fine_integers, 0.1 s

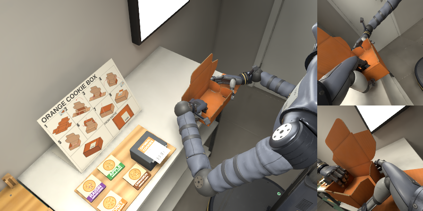R 428 -218 880, 12 95 -29, 99 -8 14, 96, tips 15 -27 114, 21 123 113, 4 120 116, -12 117 116, -27 115 94. L 437 -25 880, -2 -16 -99, 8 98 -16, 19, tips 15 -33 122, 21 -67 125, 4 -68 125, -12 -68 121, -27 -66 109. Base. Camera 155 757 1962, 35 -53 -78, -85 -53 -2
42778,-21767,88002,-14448,-14832,-12266,9600,1543,-2712,11440,2125,12320,11264,380,12043,11619,-1212,11741,11580,-2673,11528,9395,43718,-2471,88007,-1275,-31153,2465,1922,1476,-3336,12243,2131,-6707,12532,413,-6809,12457,-1240,-6812,12094,-2733,-6646,10938,0,0,0

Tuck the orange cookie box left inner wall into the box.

42846,-21569,87436,-14277,-14492,-12201,9600,1438,-2754,11421,2125,12112,11380,378,12056,11583,-1213,11730,11589,-2797,11452,9478,43833,-2334,87962,-1282,-30913,4105,216,1675,-4853,11808,2014,-5416,12136,419,-6230,12327,-1237,-6688,12077,-2720,-6517,10936,-3,0,5
